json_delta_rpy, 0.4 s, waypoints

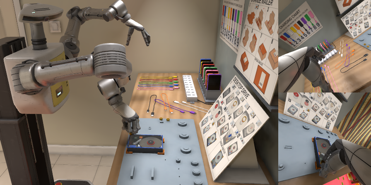R 466 -128 51, 3 -1 -100, 80 -60 3, 2, tips 17 35 123, 19 60 124, 6 47 80, -11 43 71. L 451 420 335, 0 0 -100, -100 0 0, 104, tips 9 10 133, 25 -112 135, 6 -113 135, -11 -113 131. Base. Camera 605 -1132 662, -9 92 -38, 100 9 -2

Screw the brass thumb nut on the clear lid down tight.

{"right": {"position": {"x": -0.2, "y": 2.0, "z": -2.0}, "rotation": {"roll": -0.7, "pitch": -0.2, "yaw": -57.1}, "grip": 0.00, "thumb": {"thumb_x": 1.0, "thumb_y": 9.0, "thumb_z": -1.9}, "index": {"index_x": 0.0, "index_y": -3.6, "index_z": -2.0}, "middle": {"middle_x": 0.0, "middle_y": 0.0, "middle_z": -4.3}, "ring": {"ring_x": 0.0, "ring_y": 0.0, "ring_z": -4.1}}, "left": {"position": {"x": 0.2, "y": -1.0, "z": 0.4}, "rotation": {"roll": 0.0, "pitch": 0.1, "yaw": -0.1}}, "base": {"forward": 0.0, "left": 0.1, "turn_left": 0.0}}
